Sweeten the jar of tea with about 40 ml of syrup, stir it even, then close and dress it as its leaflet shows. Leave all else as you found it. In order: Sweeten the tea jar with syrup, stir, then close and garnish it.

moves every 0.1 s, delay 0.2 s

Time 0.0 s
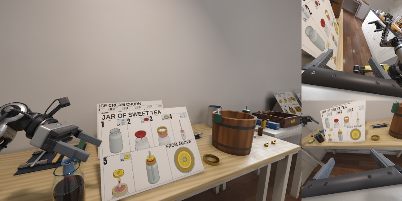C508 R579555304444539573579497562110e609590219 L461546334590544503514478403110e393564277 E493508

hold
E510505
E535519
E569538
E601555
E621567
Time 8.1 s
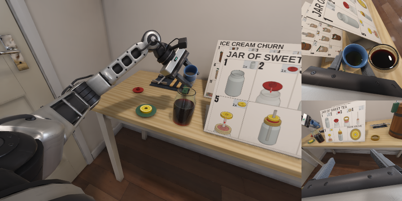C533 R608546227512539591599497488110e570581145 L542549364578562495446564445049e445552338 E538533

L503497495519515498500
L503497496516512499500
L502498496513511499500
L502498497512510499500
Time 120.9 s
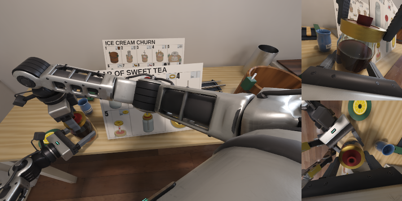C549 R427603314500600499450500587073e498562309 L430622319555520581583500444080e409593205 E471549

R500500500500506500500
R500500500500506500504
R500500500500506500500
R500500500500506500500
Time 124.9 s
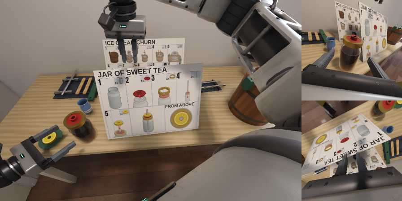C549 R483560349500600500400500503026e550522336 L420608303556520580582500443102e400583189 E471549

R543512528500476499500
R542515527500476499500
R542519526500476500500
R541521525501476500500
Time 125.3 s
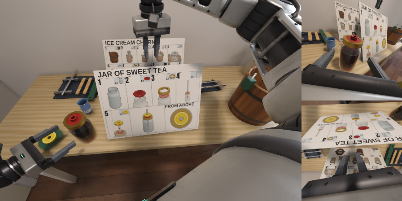C549 R502564361500600499405500468026e564525334 L420608303556520580582500443102e400583189 E471549

R540524523501476500500e523505491
R540526521500476500500
R540528520500476500500
R540530519500476500500
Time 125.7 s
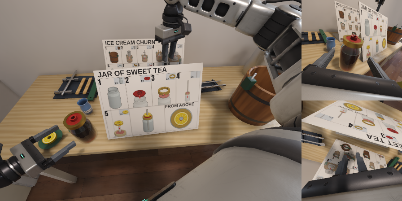C549 R519573372500600500422500437026e576529330 L421608303556520580582500443102e400583189 E471549

R539530517501476500500
R539531515501477500500
R539533514501477499500
R538534513500477499500
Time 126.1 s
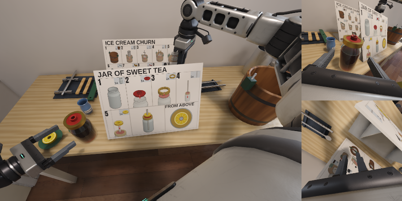C549 R536586379500600500448499414026e583533326 L421608303556520580582500443102e400583189 E471549

R537534511500476500500
R538534510500476500500
R538535508501477500500
R536535507501478500500
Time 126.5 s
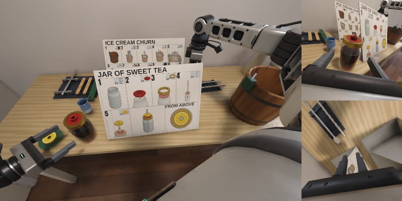C549 R552600385500600499480499402026e588537323 L421608303556520580582500443102e400583189 E471549

R531534506500481500500
R523530505500485500500
R513524503501490500500
R506517501
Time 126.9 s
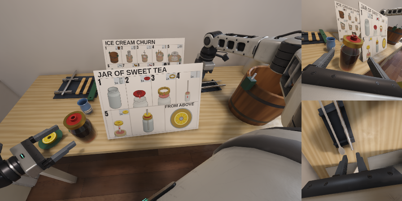C549 R565614387500600499507500400026e589541322 L420608303556520580582500443102e400583189 E471549

R502509500500499500500
hold
R500500500
hold
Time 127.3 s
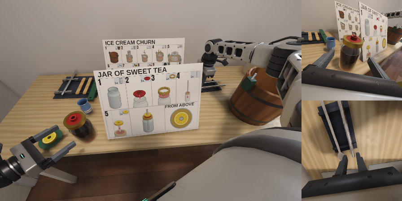C549 R569621388500600500516500401026e588544322 L420608303556520580582500443102e400583189 E471549

hold
R501508499
R501516499
R500521499
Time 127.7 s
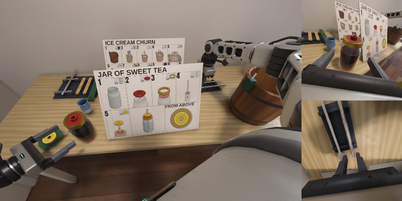C549 R569622388500600500516500401026e588544322 L420608303556520580582500443102e400583189 E471549

R500521499500499500500
R501517499
R500512499
R500507500
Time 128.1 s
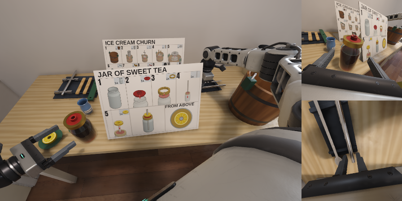C549 R570630387500600500517500401026e586547323 L421608303556520580582500443102e400583189 E471549

hold
hold
hold
R500500500500500500474
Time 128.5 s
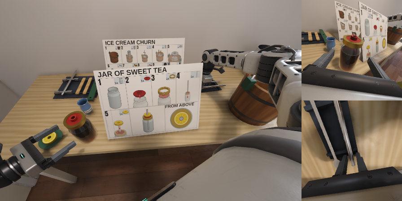C549 R570633387500600500517500401026e585549323 L421608303556520580582500443102e400583189 E471549

hold
hold
hold
hold
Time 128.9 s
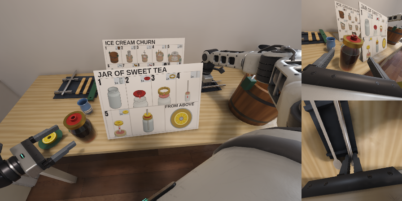C549 R570633387500600500517500401010e585549323 L420608303556520580582500443102e400583189 E471549

hold
R499492500
R499482500
R497471499500501500500e511483496
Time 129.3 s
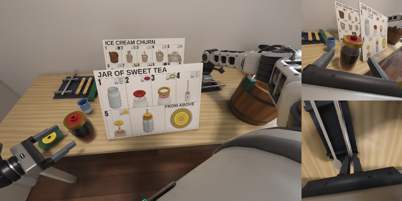C549 R570633387500600500517500401010e585549323 L421608303556520580582500443102e400583189 E471549

R494465497500502500500
R488458496500502500500
R483454494500503500500
R480452493500503501500
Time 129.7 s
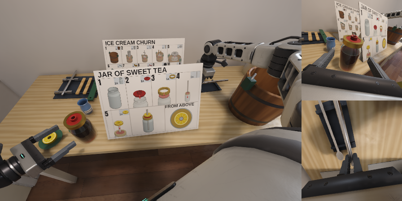C549 R568620387500600500515500401010e589543322 L420608303556520580582500443102e400583189 E471549

R478451491500504502500
R476452490500504502500
R475453489500504502500
R474454488500504503500
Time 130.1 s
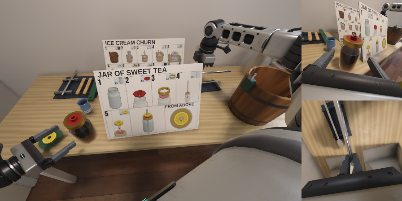C549 R559599383498600501510501400010e593537319 L420608303556520580582500443102e400583189 E471549

R472455487500504504500e500489501
R470457485501505505500e499488502
R468458484501505505500
R466461482501505506500
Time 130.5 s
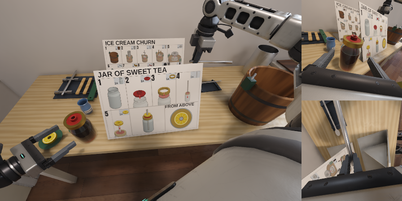C549 R547580378494600502504502400010e594533319 L421608303556520580582500443102e400583189 E471549

R464463481502505507500
R462466480503505508500
R461468478503505509500
R459471476503505510500
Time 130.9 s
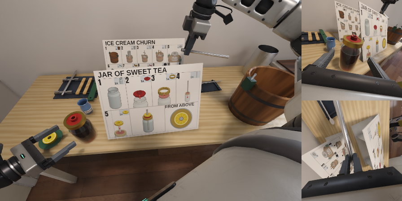C549 R533563370485599506495506400010e593529320 L421608303556520580582500443102e400583189 E471549

R457475475503505511500
R455479474504505513500e495494503
R454482474505505514500
R453485473505505514500
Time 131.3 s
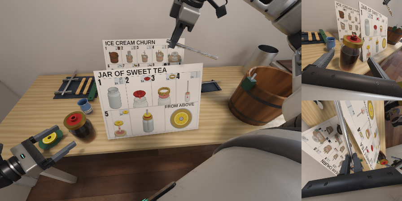C549 R515552360471595513486509401010e590527322 L421608303556520580582500443102e400583189 E471549

R452488473505505515500
R452492473505505516500
R452494473506504517500
R451496474506504518500e482502510
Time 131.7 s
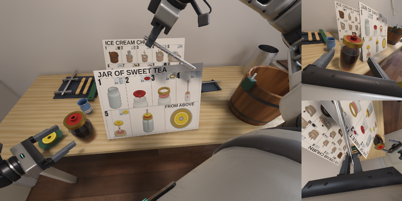C549 R495545348453585523476513404010e587526324 L421608303556520580582500443102e400583189 E471549

R450498474506504518500e478503512
R450500474507504519500e472507514
R450501475507504520500e466512515
R450501476506503520500
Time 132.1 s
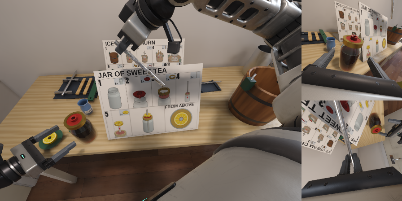C549 R474544337435568534467515407010e579527329 L420608303556520580582500443102e400583189 E471549

R450503477506503520500
R449501478506503522500
R449501479506504523500
R450502481506504523500e447540496
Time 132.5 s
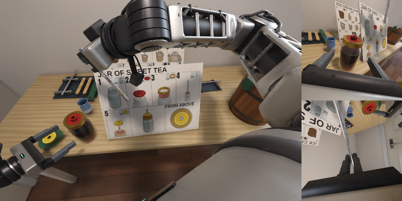C549 R452545327420543542458512410010e562534334 L421608303556520580582500443102e400583189 E471549

R452502482506503522500e450539489
R459504485505502519500e460536486
R469507489504502515500e471531485
R482510495503501509500e485521489
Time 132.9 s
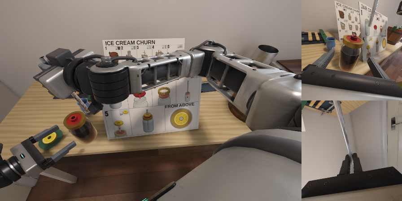C549 R432545318413512548452504412010e540550333 L421608303556520580582500443102e400583189 E471549

R492510498501500504500e495512494
R498507500e500505498
R499504501
hold
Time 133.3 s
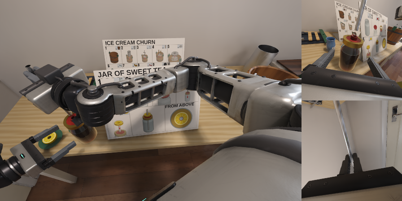C549 R425548316413500549451500413010e532560329 L421608303556520580582500443102e400583189 E471549

hold
hold
R500501500
R500504500501501501500
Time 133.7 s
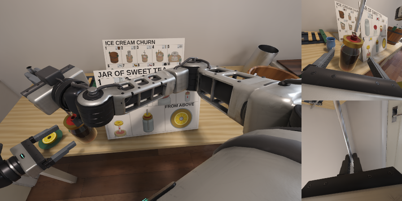C549 R424549316413500549451500413010e532560328 L420608303556520580582500443102e400583189 E471549

R500506500
R500506500
R500505500
R500506500
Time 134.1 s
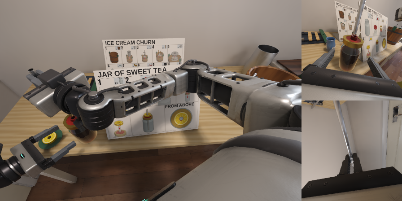C549 R424551316413499550450501413010e532561328 L421608303556520580582500443102e400583189 E471549

R500506500
R500506500
R500505500
R500504500
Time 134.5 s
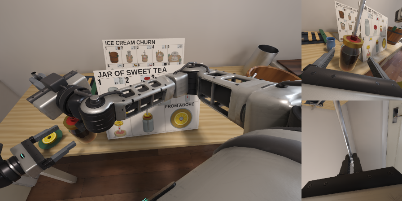C549 R424553316413499550450501413010e532563327 L421608303556520580582500443102e400583189 E471549

hold
hold
hold
R500509500
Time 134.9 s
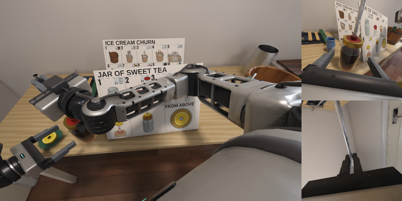C549 R424554316413499550450501413010e533564327 L421608303556520580582500443102e400583189 E471549

R500520500e503508496
R500530500e505512494
R500534500e506515492
R500538500e506518490
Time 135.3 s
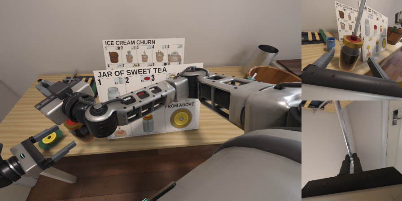C549 R424560316413499550450501413010e533566326 L421608303556520580582500443102e400583189 E471549

R500540500e506517489
R500538500e505516489
R500535500e503514490
R500529500e502511492
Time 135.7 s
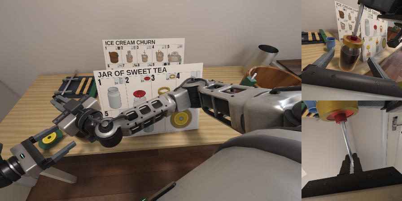C549 R424576316413499550450501413010e536573322 L420608303556520580582500443102e400583189 E471549

R500523500e501508494
R500515500
R500510500
hold
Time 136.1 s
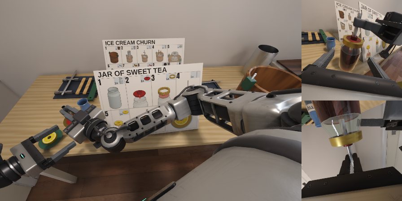C549 R424588316413499550450501413010e537577318 L420608303556520580582500443102e400583189 E471549

R500501500
hold
hold
hold
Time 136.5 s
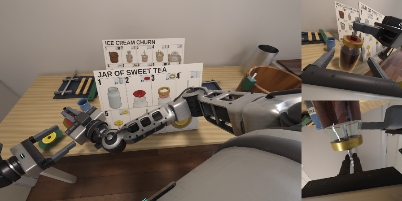C549 R424589316413499550450501413010e537578318 L420608303556520580582500443102e400583189 E471549

R500501500499500500526
hold
hold
hold
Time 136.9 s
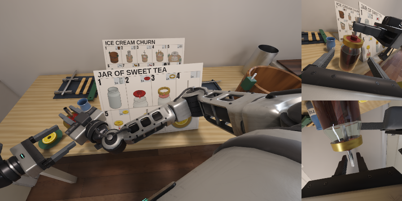C549 R424589316413499550450500413036e537578318 L420608303556520580582500443102e400583189 E471549

R504499498 L493501500498498501465
R511499494 L480505500494495503500
R518499490 L467508501490491504500
R524498487e517501500 L457511501487488506500
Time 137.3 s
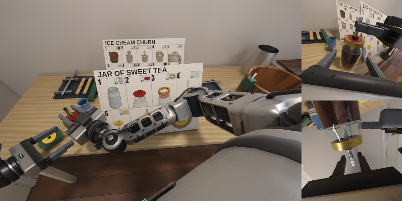C549 R426589315413499550450500413036e538579318 L418608303554523581583499445075e399582189 E471549

R530498487e522500501 L452513501486486507500
R534497489e527499501 L449514501485485507500
R536497492e530498500 L454515502486486507500
R538496495e533495500 L462515503488489506500
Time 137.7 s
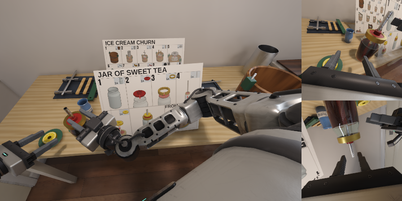C549 R437588310413500550450500413036e545579318 L400613304536542583592498461067e392573189 E471549

R535496497e532493500 L475514504492492504500
R530497498e528493499 L488513505495496502500
R520498499e518495499 L496510505
R509500500
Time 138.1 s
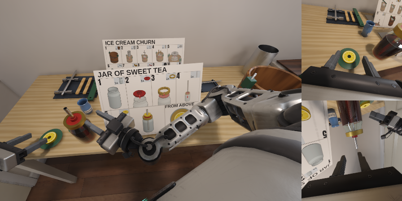C549 R452587308413500550450500413036e559577318 L386619305521556580597500475067e386567193 E471549

L499501501500499500500
L500500500
hold
hold
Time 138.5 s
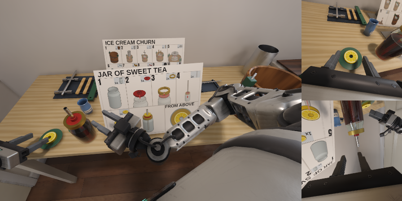C549 R456586308413499550450500413036e564576318 L386621307520557579597500476067e386568195 E471549

hold
hold
L501500499
hold
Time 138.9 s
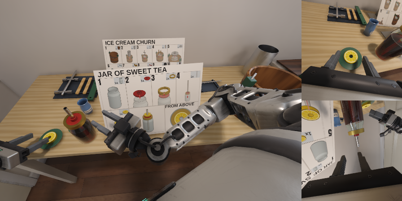C549 R456586308413499550450500413036e564576318 L386621307520557579597500476067e386568195 E471549

hold
hold
L502506505
L504512509
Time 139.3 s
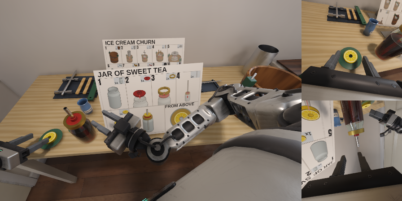C549 R456587308413499550450500413036e564576318 L386621306520557579597500476067e386568195 E471549

L505516512
L504517511
L503515508
L502510504
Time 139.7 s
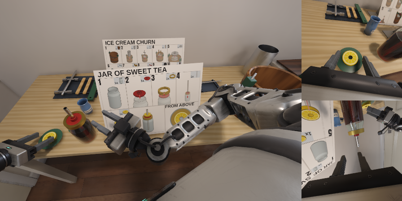C549 R456587308413499550450500413036e564576318 L387626310520557579597500475067e388571198 E471549

L501505502
hold
hold
L500500500500500500497
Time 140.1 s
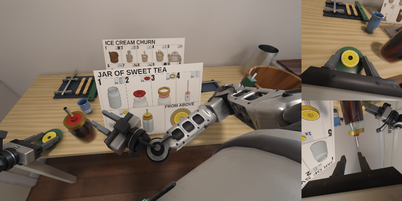C549 R456586308413499550450500413036e564576318 L388630312520557579597500475067e390575201 E471549

hold
L500500500500500500497
hold
L500500500500500500497
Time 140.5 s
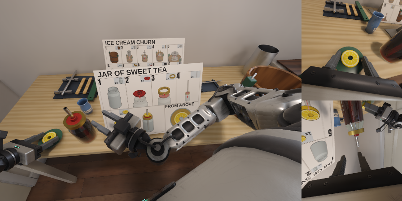C549 R456586308413499550450500413036e564576318 L388630312520557579597500475064e390575201 E471549

hold
L500500500500500500497
hold
L500500500500500500497
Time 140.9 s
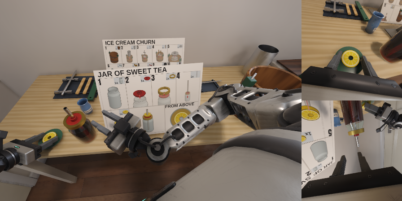C549 R456586308413499550450500413036e564576318 L388630312520557579597500475055e390575201 E471549

hold
L500500500500500500497
hold
L500500500500500500497
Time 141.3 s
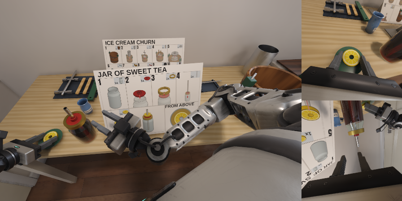C549 R456586308413499550450500413036e564576318 L388630312520557579597500475052e390575201 E471549

hold
L500500500500500500497
L500500500500500500497
L500500500500500500497
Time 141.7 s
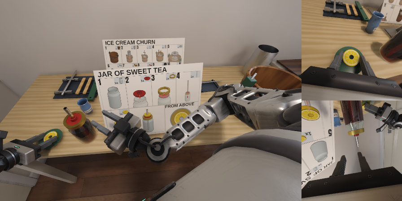C549 R456586308413499550450500413036e564576318 L388630312520557579597500475050e390575201 E471549

L500498500500500500497
L502491499
L504483499500501500497
L510473497
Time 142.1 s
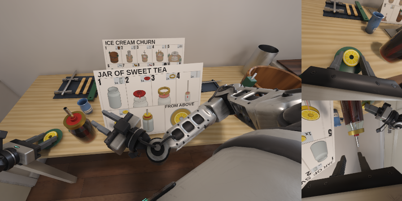C549 R456587308413499550450500413036e564576318 L388629312520557579597500476049e390575201 E471549

L517465496500502500500
L523460494500503500500
L528458493500503500500
L530457492500503500500
